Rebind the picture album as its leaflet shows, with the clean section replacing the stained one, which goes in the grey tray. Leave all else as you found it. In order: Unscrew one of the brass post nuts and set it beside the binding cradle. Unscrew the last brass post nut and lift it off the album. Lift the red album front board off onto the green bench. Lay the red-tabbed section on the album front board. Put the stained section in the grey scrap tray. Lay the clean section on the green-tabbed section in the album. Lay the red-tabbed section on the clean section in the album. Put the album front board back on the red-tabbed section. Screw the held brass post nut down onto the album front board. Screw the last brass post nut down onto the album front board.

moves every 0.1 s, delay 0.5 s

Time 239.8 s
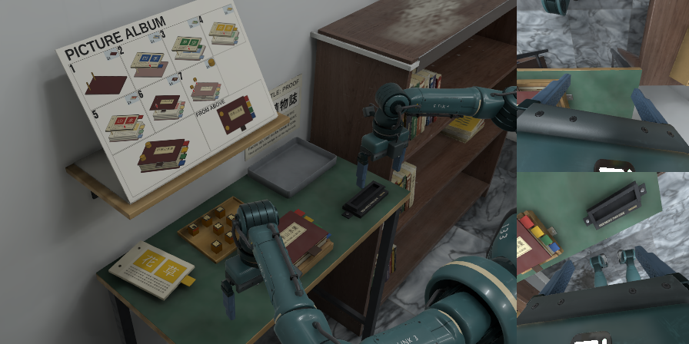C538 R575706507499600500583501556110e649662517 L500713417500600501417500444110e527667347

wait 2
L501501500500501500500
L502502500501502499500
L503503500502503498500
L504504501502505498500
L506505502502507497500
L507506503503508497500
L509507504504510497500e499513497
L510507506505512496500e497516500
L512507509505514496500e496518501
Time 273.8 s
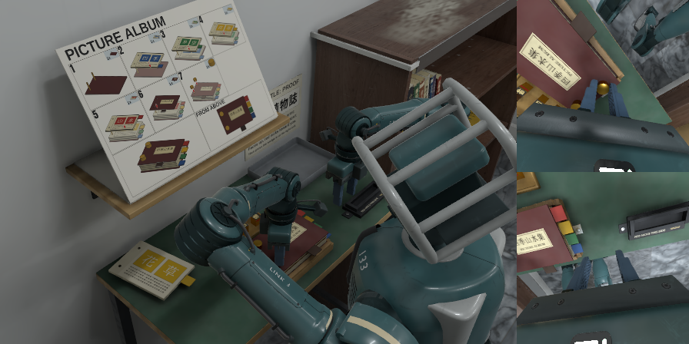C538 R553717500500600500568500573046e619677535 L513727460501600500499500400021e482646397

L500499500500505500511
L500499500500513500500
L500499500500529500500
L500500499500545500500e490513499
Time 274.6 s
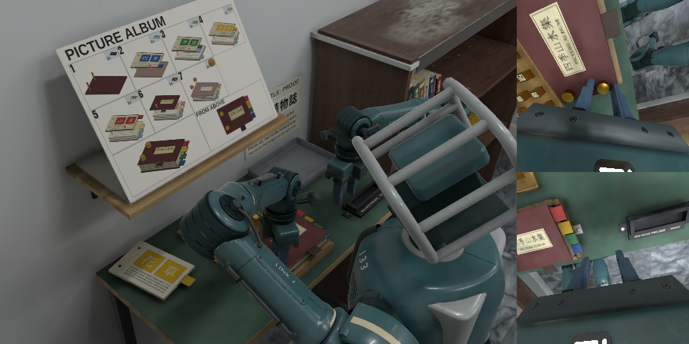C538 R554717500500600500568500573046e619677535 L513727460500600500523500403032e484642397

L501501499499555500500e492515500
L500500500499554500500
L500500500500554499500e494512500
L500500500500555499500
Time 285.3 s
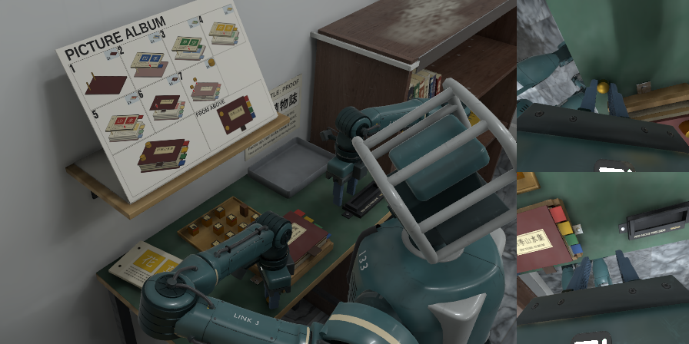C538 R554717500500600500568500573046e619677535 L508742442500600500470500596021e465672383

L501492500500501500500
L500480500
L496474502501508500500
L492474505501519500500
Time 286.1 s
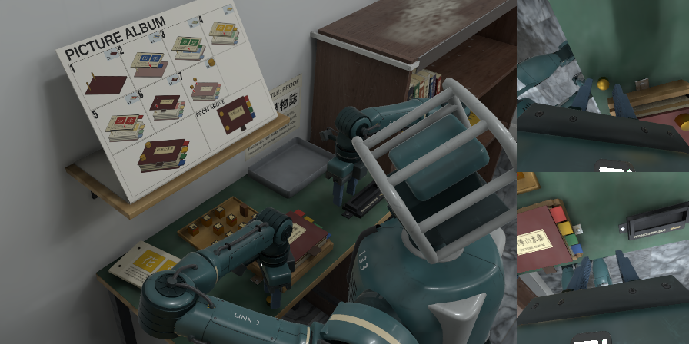C538 R553717500500600500568500573046e619677535 L508738442500600500471500596038e465671382

L493486528501556500500e505503521
L496491531501556501500e507505526
L499497532501555501500e509507529
L500503533500552501500e511507530
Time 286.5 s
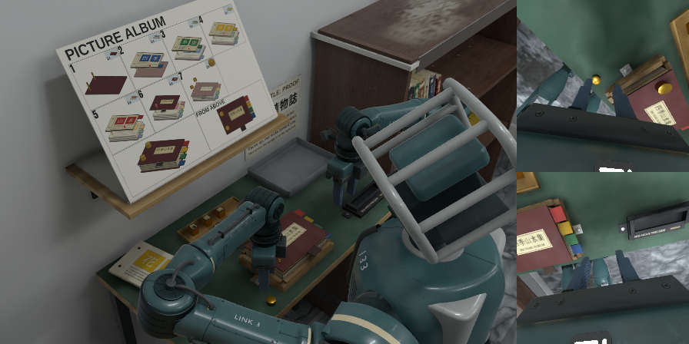C538 R553717500500600500568500573046e619677535 L503727446501600501516499599038e465668381

L500505528500543501500
L501505521500533501500
L501504512501520501500
hold
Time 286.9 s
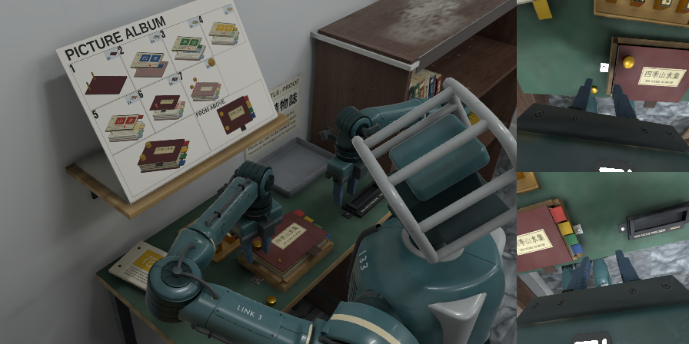C538 R553717500500600500568500573046e619677535 L500720458502600501584498554038e468669389

hold
L499500500500500500500
hold
hold
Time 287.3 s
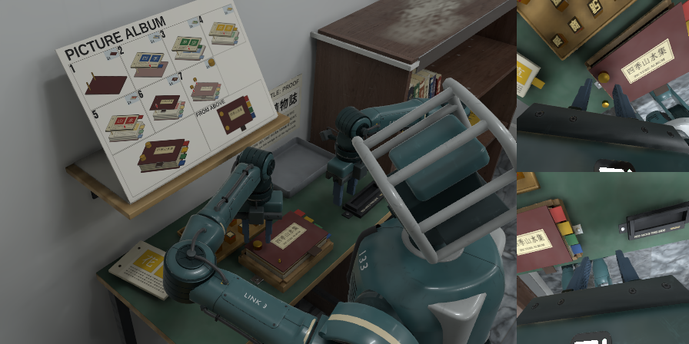C538 R554717500500600500568500573046e619677535 L500722470501600500600499492038e472672401

L500504500
L500510500
L500514500
L500514499
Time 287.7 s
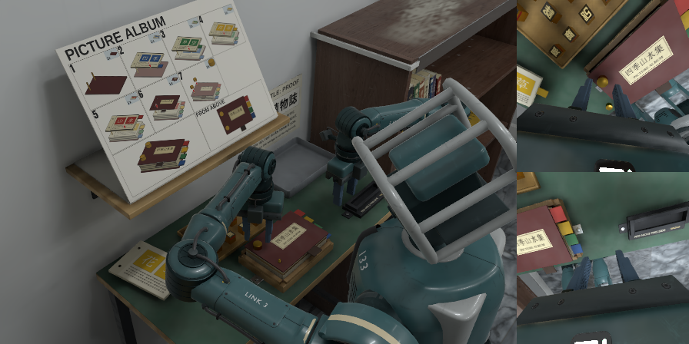C538 R554717500500600500568500573046e619677535 L500722471500600500599500486038e473673401

L499509500
L499504500
L500501500
hold
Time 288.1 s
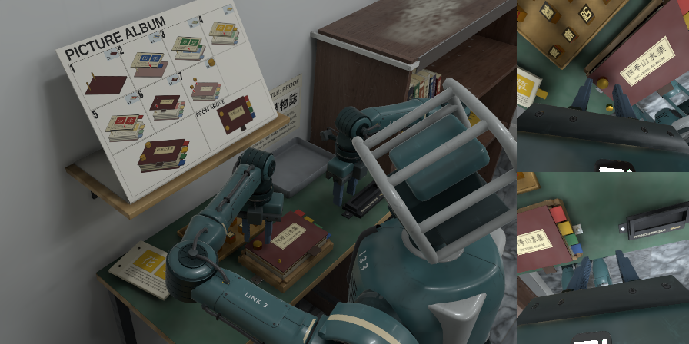C538 R554717500500600500568500573046e619677535 L500724471500600500599500486038e472674401

L500500500500500500462
hold
hold
hold
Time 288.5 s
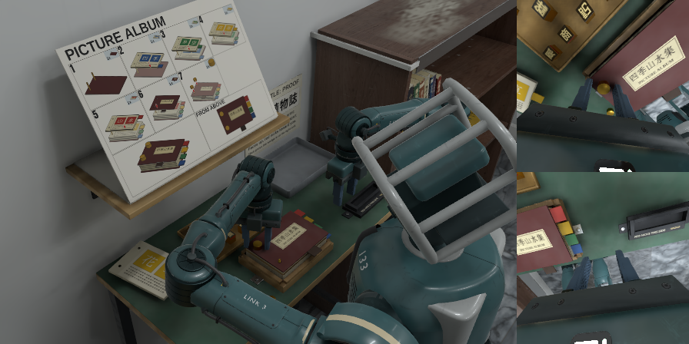C538 R554717500500600500568500573046e619677535 L500728471500600500599500486038e472676401

hold
hold
hold
L499500500500496500500
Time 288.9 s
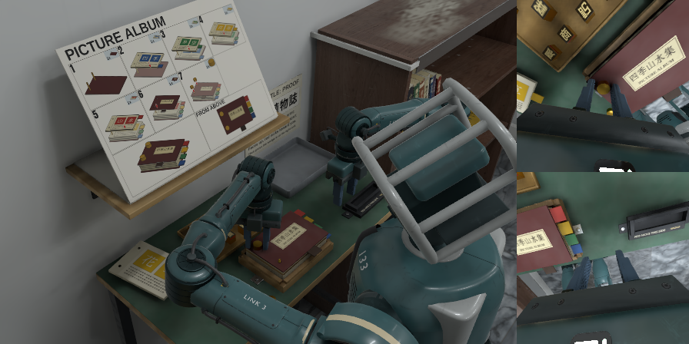C538 R554717500500600500568500573046e619677535 L500728471500600500599500486025e472676401

L499500500500491500500
L499500500500475500500e501496501
L499500500500457501500
L499500500500447501500e501493500
L499500500500445501500
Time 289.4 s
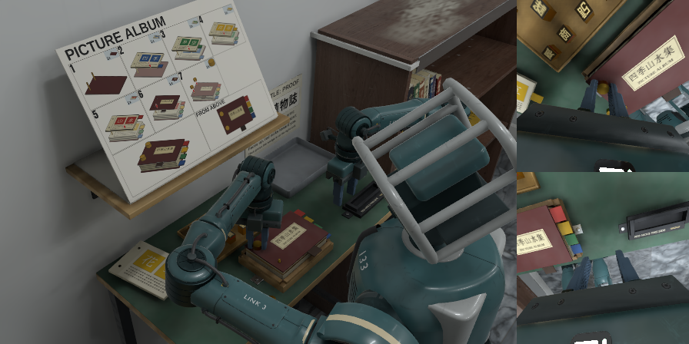C538 R554717500500600500568500573046e619677535 L500728471500600500599500486021e472676401

L499500500500444501500e502492501
L499499500499445501500
L500499500499445501500
L500499500500444501500e502492500
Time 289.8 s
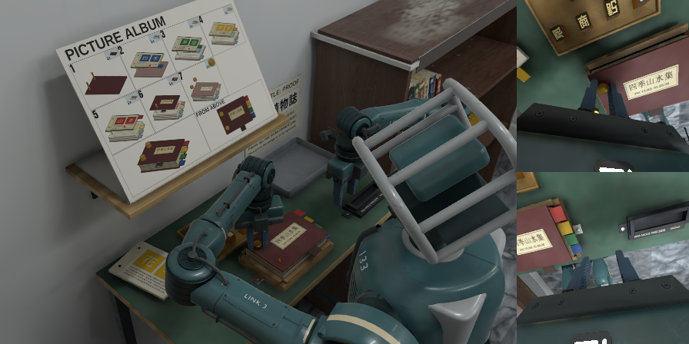C538 R554717500500600500568500573046e619677535 L500728471500600500595499531021e472675401

L500499500500444500500
L500499500500444500500e502491500
L499499500500445501500
L499499500500444501500
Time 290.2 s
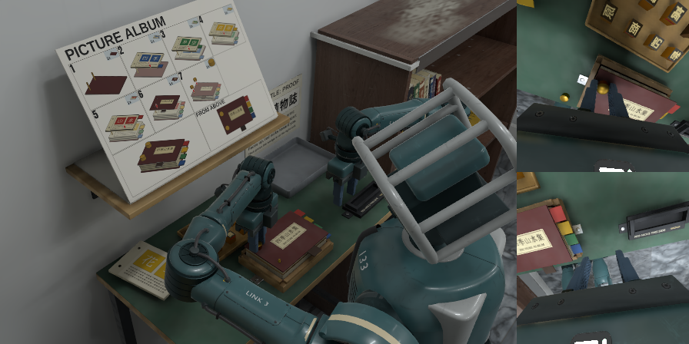C538 R554717500500600500568500573046e619677535 L500728471500600500542500591021e472672401

L499499500500445500500e503491501
L499499500500445500500
L500499500500444501500
L500499500500444501500e504490501
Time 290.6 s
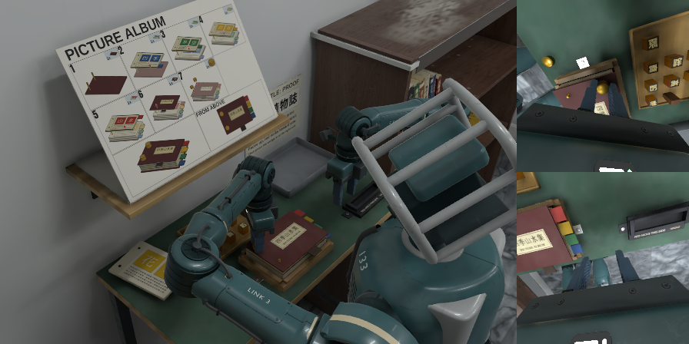C538 R553717500500600500568500573046e619677535 L500728471500600500461500592021e473669401

L499499500500444501500
L499499500500444501500e504489500
L499499500500444501500
L499499500500444501500e506487501
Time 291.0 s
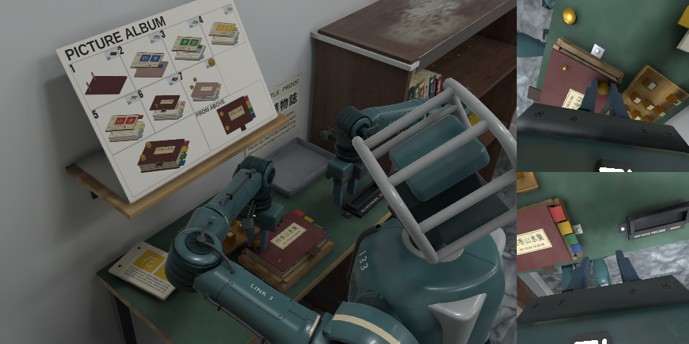C538 R554717500500600500568500573046e619677535 L500728471500600500406500534021e474666401

L499499500500445501500
L499499500500444501500e506487501
L499499500500445501500
L499499500500445501500e508486501
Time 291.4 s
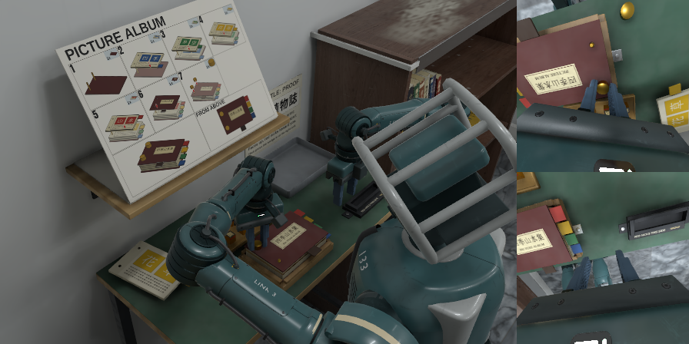C538 R554717500500600500568500573046e619677535 L500728471500600500412500453021e475662401

L499499500500445500500
L499499500500445500500
L499499500500461501500e507489502
L499499500499483501500
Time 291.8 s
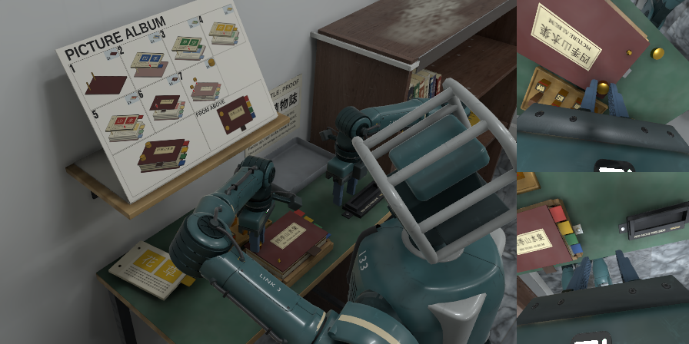C538 R553717500500600500568500573046e619677535 L500728471500600500475500403021e478657401

hold
hold
L499499499500505500511
L499499499500513500500
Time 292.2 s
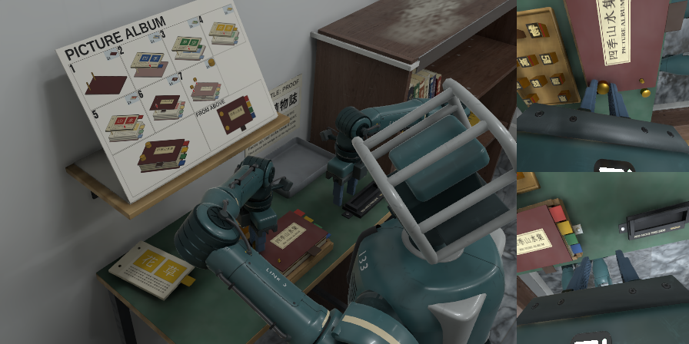C538 R554717500500600500568500573046e619677535 L500728471501600500551500414021e480653401

L500499499500529500500
L501501500500545500500e494510499
L500501500500553500500
L500500500499555500500e494512500
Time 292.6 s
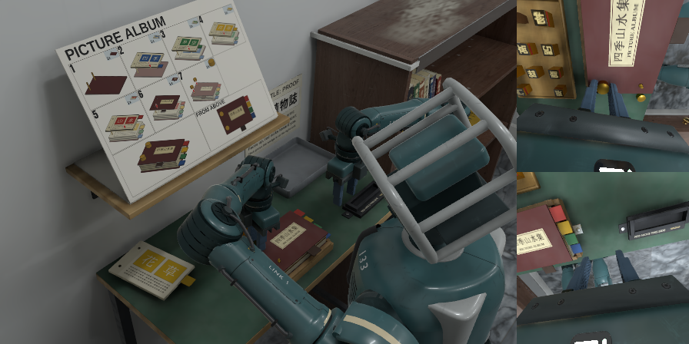C538 R554717500500600500568500573046e619677535 L500728471500600500557500418021e481651402

L500500500499554499500
L501500500500554499500e495511500
L500500500500555500500
L500500500500555500500
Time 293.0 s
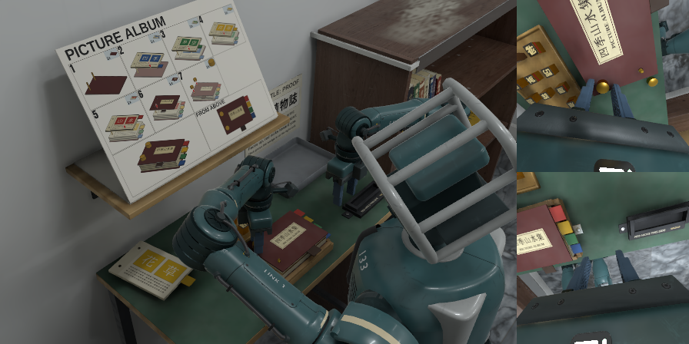C538 R554717500500600500568500573046e619677535 L500728471500600500509500400032e479654401

L500501500500555500500e496509500
L500501500500554500500
L501500500500554500500
L500500500500555499500e497509500
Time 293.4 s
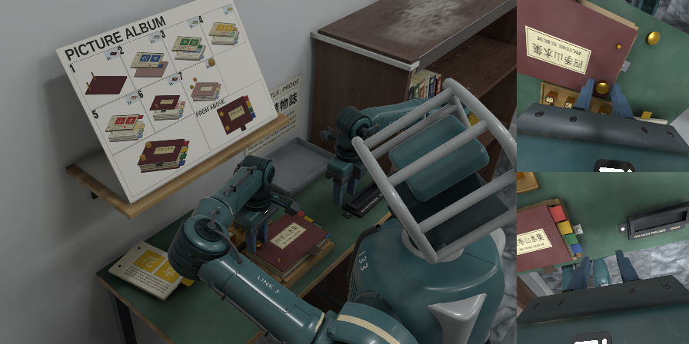C538 R553717500500600500568500573046e619677535 L500728471500600500435500424032e477659401

L500500500500555499500
L500500500500555500500
L500500500500555500500e499506501
L500500500500555500500
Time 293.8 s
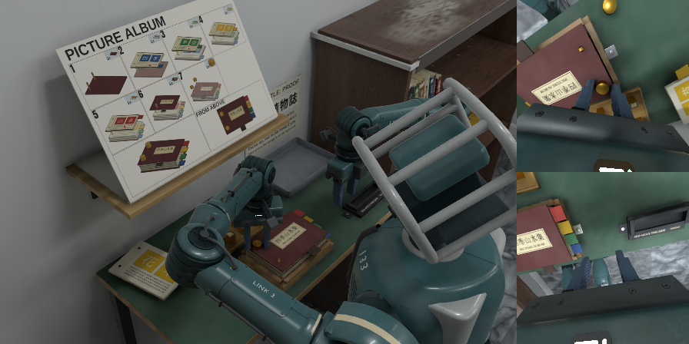C538 R554717500500600500568500573046e619677535 L500728471500600500400500496032e475663401

L500499500500555500500
L500500500500555500500e499505501
L500501500500555500500
L500500500500554500500
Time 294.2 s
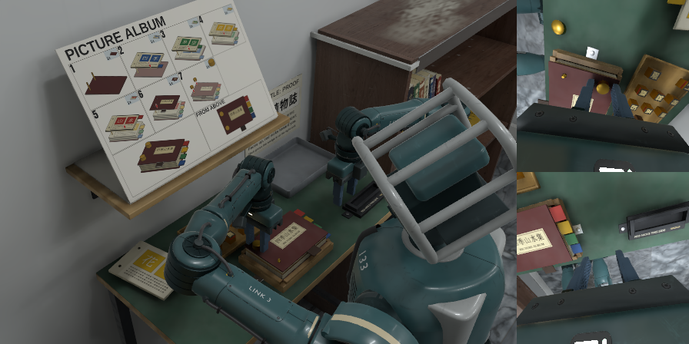C538 R554717500500600500568500573046e619677535 L500728471500600500429500570032e473668401

L500500500500554500500e499506501
L500500500500554500500
L500500500500554500500
L500500500500555499500e500503501
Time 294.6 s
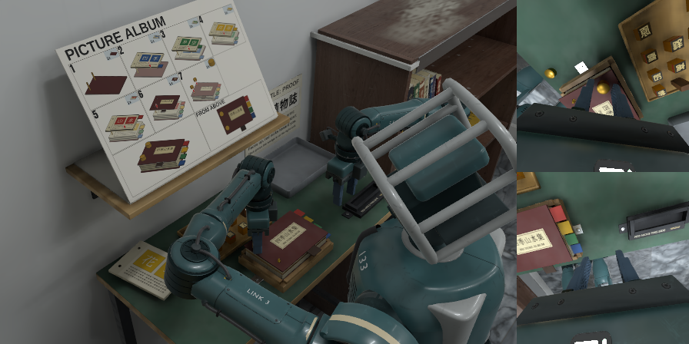C538 R553717500500600500568500573046e619677535 L500728471500600500503500600032e473670401

L500500500500554499500
L500500500500551500500
L500500500500532500500
L500500500500512500500
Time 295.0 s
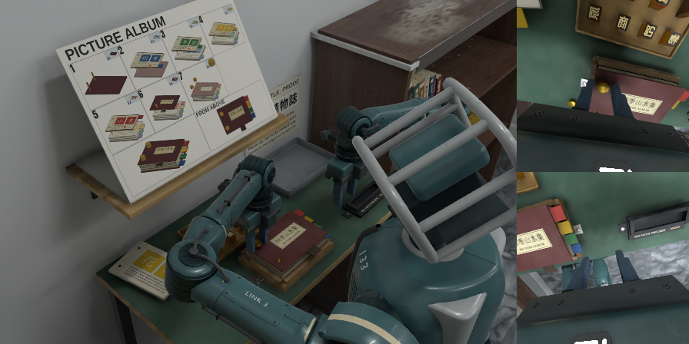C538 R554717500500600500568500573046e619676535 L500728471500600500575500566032e472673401

hold
hold
L500500500500495500468
L500500500500487500500
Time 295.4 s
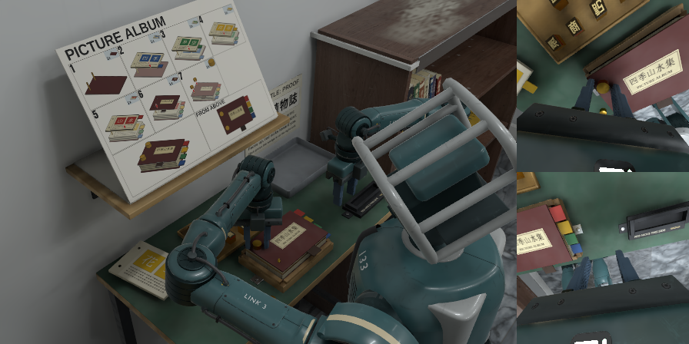C538 R554717500500600500568500573046e619677535 L500728471500600500600500497032e472675401

L500500500500470500500e501496501
L500500500500454500500
L500500500500447501500e501492499
L500500500500445501500
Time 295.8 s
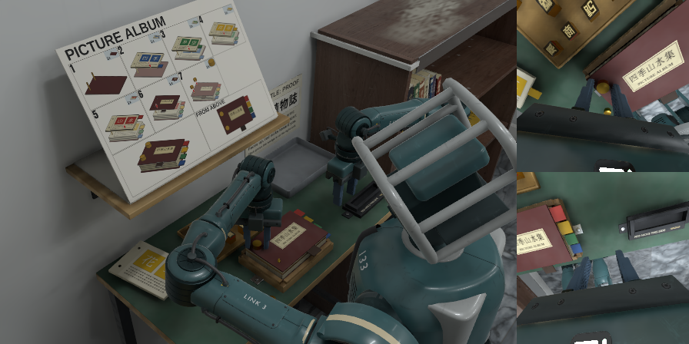C538 R554717500500600500568500573046e619677535 L500728471500600500600500494032e472676401

L500500500500446500500
L500500500500445500500e501494500
L499500500500445500500
L499500500500446501500
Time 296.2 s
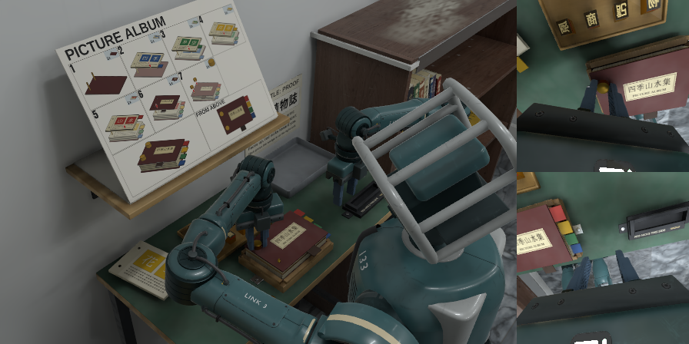C538 R554717500500600500568500573046e619677535 L500728471500600500590500544021e472675401

L499500500500445501500e502492500
L499500500500445501500
L499500500500446500500
L499500499500446500500e502491499
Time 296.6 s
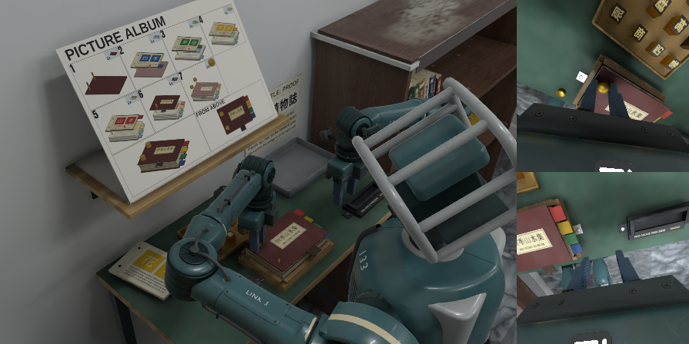C538 R554717500500600500568500573046e619677535 L500728471500600500530500595021e473672401

L499500499500445500500
L499500499499445501500
L499500499499445501500e504490501
L500500499500445501500
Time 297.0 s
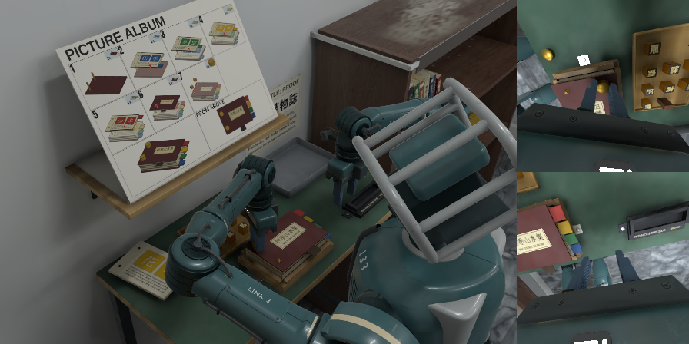C538 R554717500500600500568500573046e619677535 L500728471500600500452500588021e473669401

L500500499500445501500
L500500499500445500500e504489500
L500500499499445500500
L500499499499445500500
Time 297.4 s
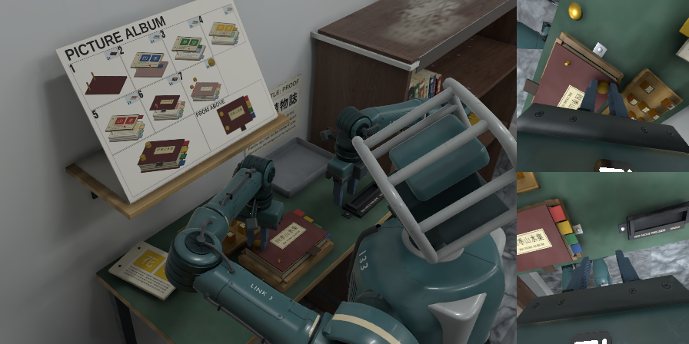C538 R554717500500600500568500573046e619677535 L500728471500600500403500525021e474666401

L500499499500445500500e506487501
L500499499500446501500
L500499499500445501500
L500499499500445500500e507487501
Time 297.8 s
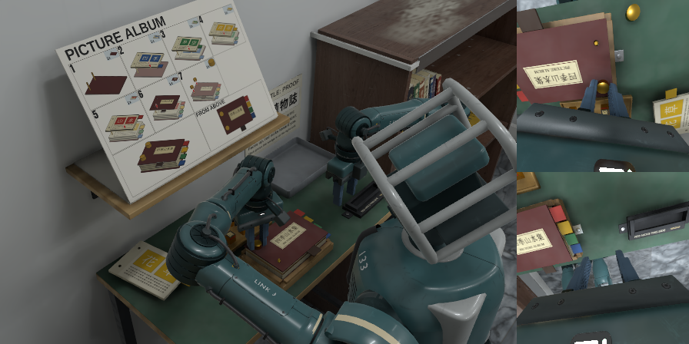C538 R554717500500600500568500573046e619677535 L500728471500600500416500446021e475662401

L500499499500445500500
L500499500499449500500
L500499500499468500500
L500499500500488501500
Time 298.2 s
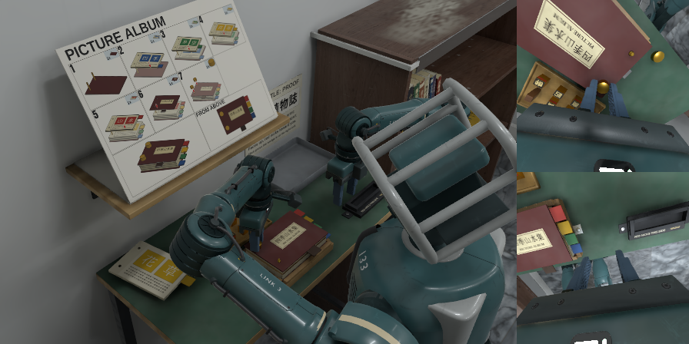C538 R554717500500600500568500573046e619677535 L500728471500600500481500402021e478657401

hold
hold
hold
hold
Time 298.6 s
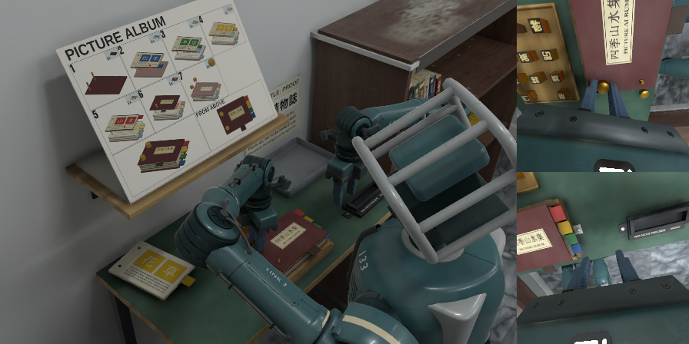C538 R554717500500600500568500573046e619677535 L500728471500600500554500416021e480652401

L500499500500505500511
L500499500500513500500
L500500500500530500500e497504499
L500501500500546500500
L500501500500552500500
L500500500500554499500e494511499
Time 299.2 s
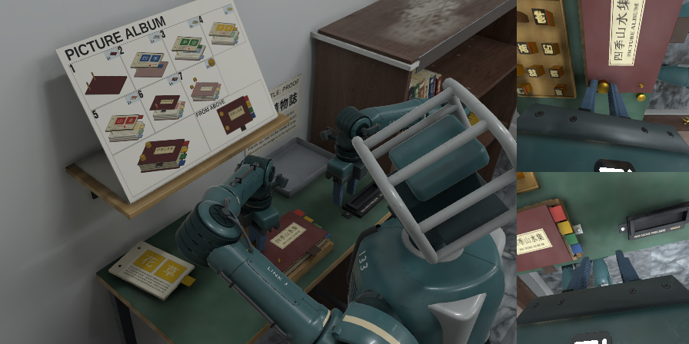C538 R553717500500600500568500573046e619677535 L500728471500600500557500418021e481652402

L500500500500555499500
L500500500500555500500
L500500499500555500500e495511500
L501500500500554500500
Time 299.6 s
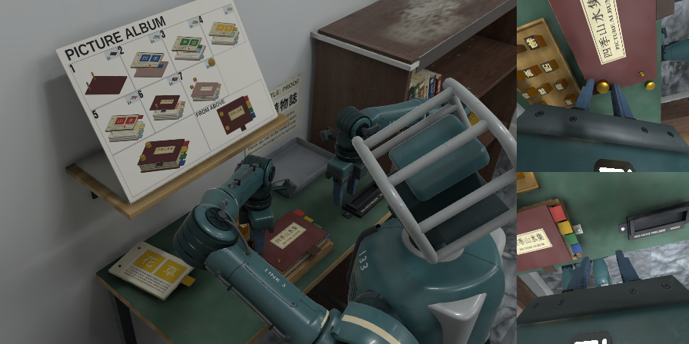C538 R554717500500600500568500573046e619677535 L500727471500600500519500402032e479654401

L501500500500554500500e497509501
L500501500499554500500
L500500500500555500500e498508502
L500500500500555500500
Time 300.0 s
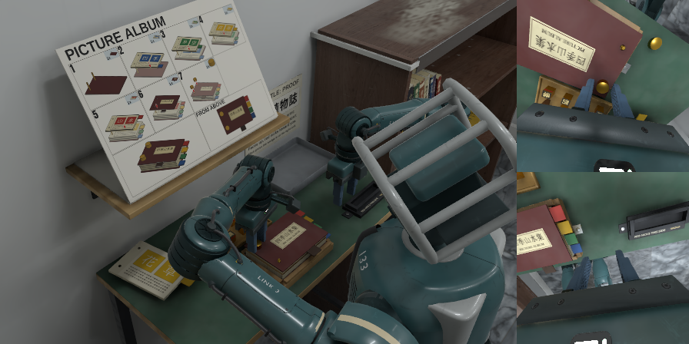C538 R554717500500600500568500573046e619677535 L500727471500600500442500419032e476660401

L500500500500554500500
L500501500500554500500e498507500
L500500500500555499500
L500500500500554500500
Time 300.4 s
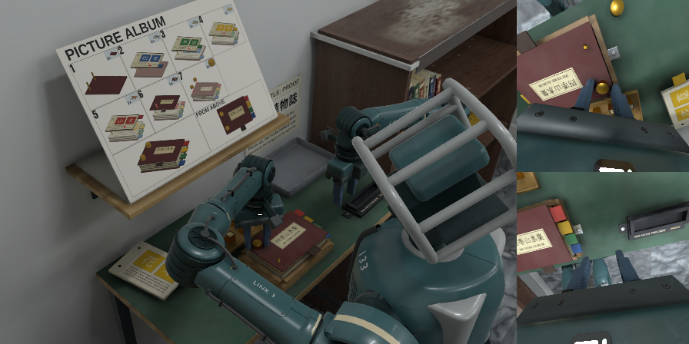C538 R554717500500600500568500573046e619677535 L500727471500600500401500486032e475664401

L500500500500555500500e499505501
L500500500500555500500
L500500500500554500500
L500500500500554500500
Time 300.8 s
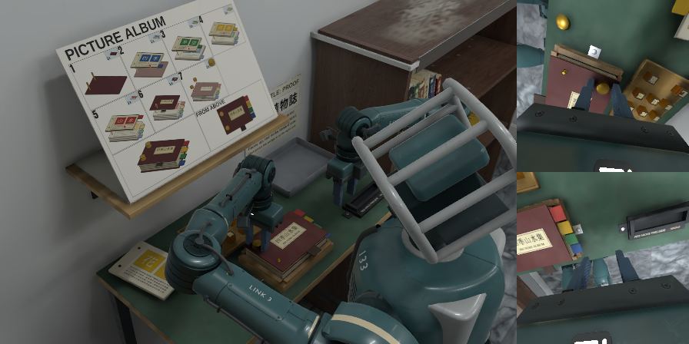C538 R553717500500600500568500573046e619677535 L500728471500600500422500563032e474667401

L500500500500555500500e500504502
L500500500500555500500
L500500500500555500500
L500500500500554500500e500505502
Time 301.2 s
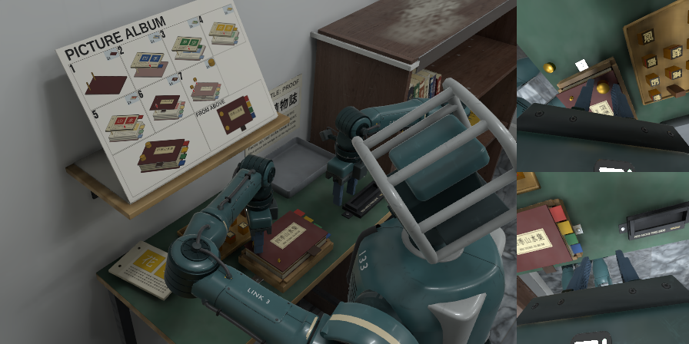C538 R554717500500600500568500573046e619677535 L500727471500600500493500600032e473670401

L500500500500554499500
L500500500500551500500
L500500500500532500500e500500500
L501500500500512500500
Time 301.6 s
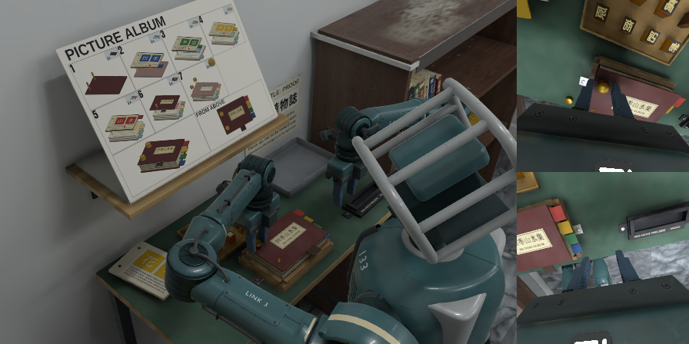C538 R554717500500600500568500573046e619677535 L500727471500600500568500574032e472673401

hold
hold
L499500500500495500468
L500500500500487500500
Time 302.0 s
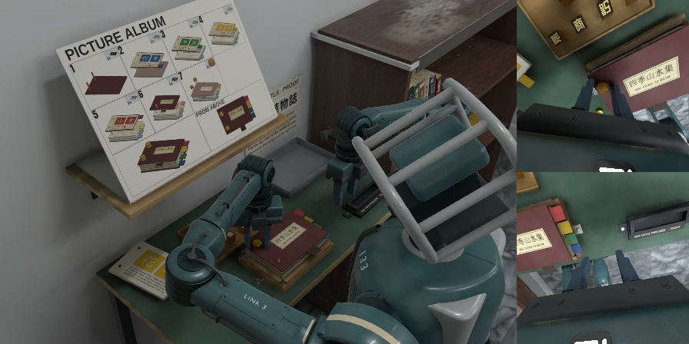C538 R554717500500600500568500573046e619677535 L500727471500600500600500504032e472676401

L500500500500471500500
L500500500500455500500
L500500500500447500500e501494500
L500500500500445500500
